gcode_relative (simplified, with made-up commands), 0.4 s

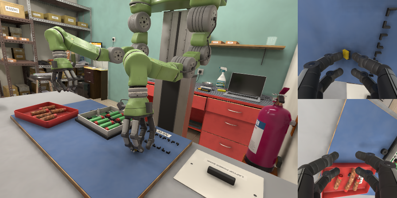R 516 -281 111, 0 23 -97, -40 89 21, 32, tips 19 -24 146, 18 24 147, -18 24 146, -18 -24 146. L 549 240 40, 14 25 -96, -99 4 -13, 16, tips 19 16 146, 18 -16 147, -18 -16 146, -18 16 146. Base. Camera 878 488 314, -78 -55 -28, -59 80 9

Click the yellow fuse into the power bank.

T1 G91 G1 X0.0 Y0.0 Z0.0 A0.0 B0.0 C0.0 S31.8
T2 G91 G1 X0.6 Y0.2 Z-0.3 A0.1 B0.7 C0.1 S15.9
